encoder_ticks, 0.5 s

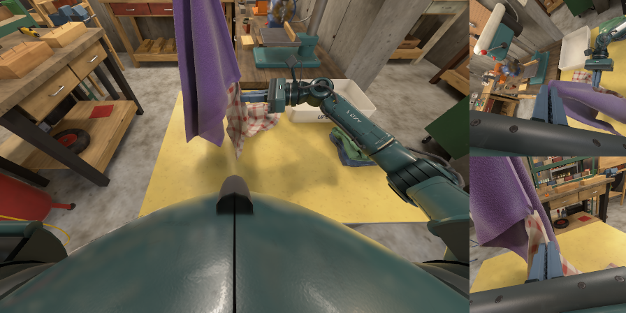R joints 48 35 -47 88 -63 48 -61, 543 -32 1027, 19 96 -20, 98 -20 0, 2. L joints 119 45 -72 98 -79 64 -46, 498 89 1367, 61 -63 -48, -62 0 -78, 3. Torso joints 406. Base. Head 0 54. Camera 102 0 1323, 58 0 -81, 0 -100 0
2596,2444,1515,3052,1332,2596,1350,2,3396,2563,1229,3163,1151,2779,1528,3,406,0,0,2048,2047,2666

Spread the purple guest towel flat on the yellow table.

2596,2447,1510,3050,1325,2597,1356,0,3397,2567,1233,3164,1152,2774,1530,0,406,0,0,2048,2047,2665
